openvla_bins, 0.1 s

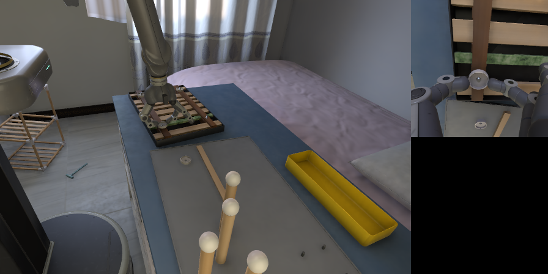R -169 -52 980, -3 80 60, 89 -26 39, 30, tips 0 -29 158, 30 111 168, 0 24 159, -30 111 167. Base. Camera 1366, 7 -82 -57

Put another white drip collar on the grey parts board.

128 127 127 128 128 128 25 128 128 128 128 128 128 128 128 128 128 128 128 128 128 128
